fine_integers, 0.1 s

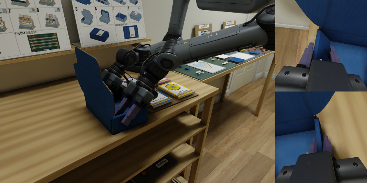R 580 -189 28, 68 -4 -74, -5 -100 1, 13. L 592 7 45, 68 -4 -73, -5 -100 1, 41. Base. Camera 913 476 423, -57 -69 -44, -78 62 3
58036,-18913,2808,29039,-687,11340,1312,59172,687,4464,28993,-673,11460,4074,0,0,0

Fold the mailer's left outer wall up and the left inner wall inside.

57794,-18982,1880,28914,-628,11596,0,59014,981,3213,29084,-743,11429,4004,-4,-6,-2
